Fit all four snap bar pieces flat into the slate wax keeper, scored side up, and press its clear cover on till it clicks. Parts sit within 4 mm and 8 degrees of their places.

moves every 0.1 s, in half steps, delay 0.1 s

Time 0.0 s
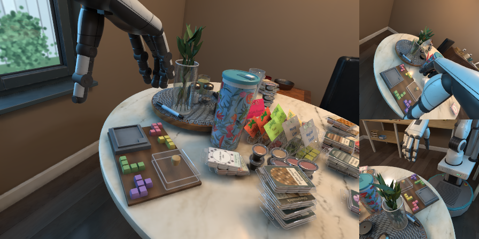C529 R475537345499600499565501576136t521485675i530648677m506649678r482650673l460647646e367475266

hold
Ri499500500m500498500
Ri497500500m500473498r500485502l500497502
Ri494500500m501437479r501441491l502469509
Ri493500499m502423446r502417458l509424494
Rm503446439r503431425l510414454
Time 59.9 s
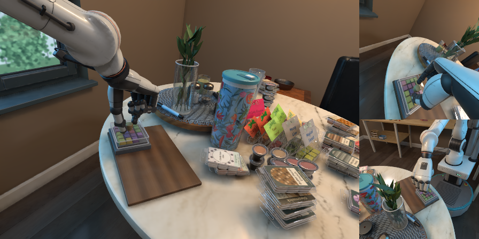C529 R471579380499600501539500592017t522539676i522595678m509560602r486558590l469558581e393473283

R500458500m500501503r500500503
R500448500i500499500r500500502l501500502
R500438500r500499502l500499501
R501436498m499501501l500499501
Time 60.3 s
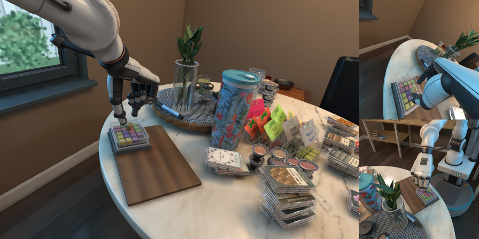C529 R471570380499600501539500592018t522539676i521595678m509561604r486558593l469557583e390473281

R501440498l501499501
R501452498
R501464498
R501478498
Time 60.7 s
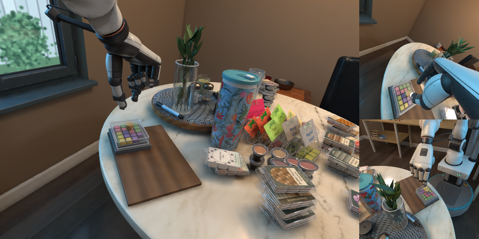C529 R471558380500600501539499592018t522539676i522595678m509562605r486557594l470556584e388472279

R498490499
hold
hold
Ri500499500
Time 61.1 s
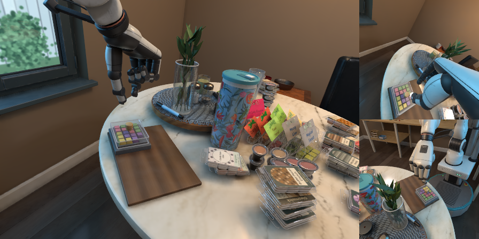C529 R471557380499600500539500592018t522539676i522595678m509562605r486557594l470556584e388472279

hold
R501500498
hold
Ri501500500m499500501
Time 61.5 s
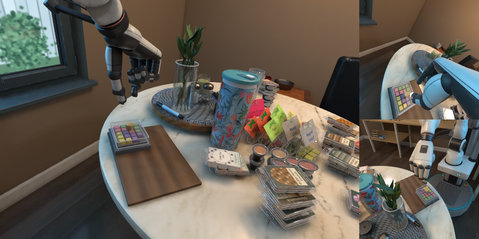C529 R471557380499600500539500592018t522539676i522594678m509562605r486557594l470556584e388472279

hold
hold
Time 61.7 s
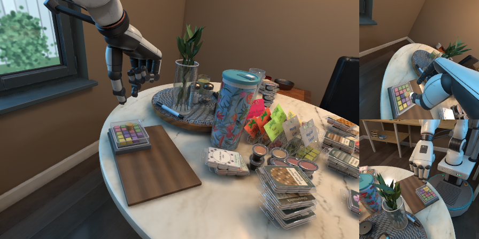C529 R471557380499600500539500592018t522539676i523594678m508562606r486557594l470556584e388472279

hold
hold
hold
hold
hold
Rm499500500
hold
hold
hold
Ri500499500
Ri501500500
Rm499500500
Ri501500500
Ri501500500
hold
hold
hold
hold
Rm499500500
hold
hold
hold
Ri501500500
hold
Rm499500500
hold
hold
hold
hold
hold
hold
Rm499500500
Ri500501500
hold
Ri501500500
Rm499500500
hold
hold
Rm499500500
hold
Ri500501500
Rm499500500
Ri501501500
Rm499500500
Rm499500500
hold
Rm499500500
hold
hold
Rm499500500
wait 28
Rr499500500
hold
hold
hold
hold
hold
hold
hold
hold
hold
Rr501500500
hold
hold
Ri500499500
hold
hold
hold
hold
hold
hold
Rr499500500
hold
hold
hold
hold
hold
hold
hold
hold
hold
hold
hold
hold
hold
hold
Rr501500500
hold
hold
hold
hold
hold
hold
hold
Rr499500500
hold
hold
hold
hold
hold
hold
hold
hold
hold
hold
hold
hold
hold
hold
hold
Rr501500500
hold
hold
hold
hold
hold
hold
hold
Rr499500500
done
